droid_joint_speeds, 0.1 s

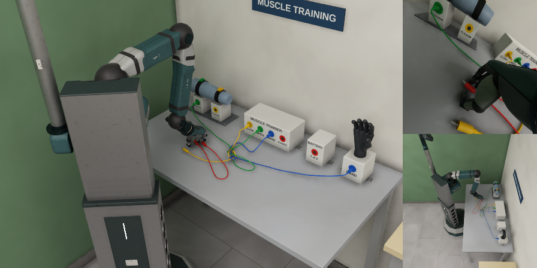R joints 44 76 120 -54 16, 363 -259 -3, 14 10 -98, 54 -84 0, 11, tips 17 28 106, 17 65 108, 7 43 74. Torso joints 799. Base. Camera -1363 -349 1228, 83 3 -56, 0 -100 -6

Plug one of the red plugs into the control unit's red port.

[0.09, 0.01, 0.06, -0.08, 0.02, 0.89, 0.000, 0.000, 0.000, 0.000, 0.000, 0.000, 0.000, 0.000, 0.000, 0.000, 0.000, 0.000, 0.00]
